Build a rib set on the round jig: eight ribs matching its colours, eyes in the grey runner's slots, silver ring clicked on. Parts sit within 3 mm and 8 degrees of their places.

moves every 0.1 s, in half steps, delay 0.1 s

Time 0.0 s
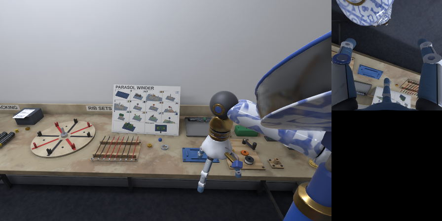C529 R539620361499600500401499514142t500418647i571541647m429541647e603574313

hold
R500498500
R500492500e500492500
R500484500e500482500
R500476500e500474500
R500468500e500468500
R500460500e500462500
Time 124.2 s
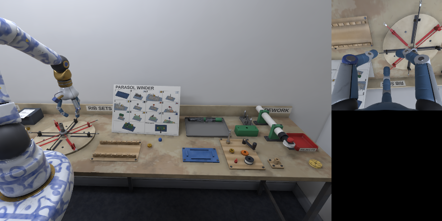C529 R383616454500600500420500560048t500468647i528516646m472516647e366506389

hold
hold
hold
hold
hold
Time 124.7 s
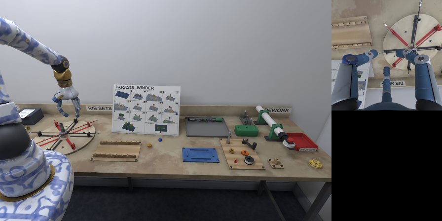C529 R383616454500600500420500560048t500468647i528516646m472516647e366506389

done
